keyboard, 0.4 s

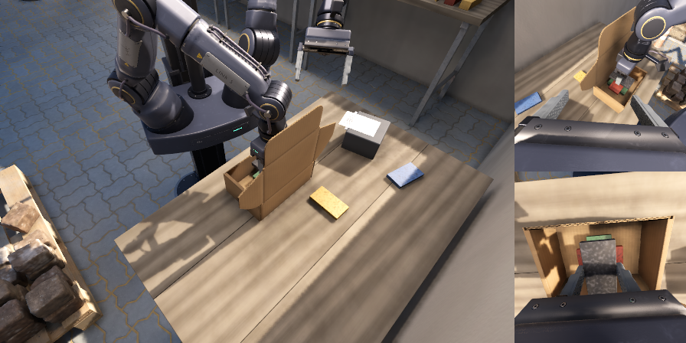R 30 613 498, 0 100 0, 72 0 69, 54. L 161 438 650, -16 65 -75, -98 0 21, 110. Base. Camera 706, -1 79 62, 100 1 0

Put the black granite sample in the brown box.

R> f32 x10
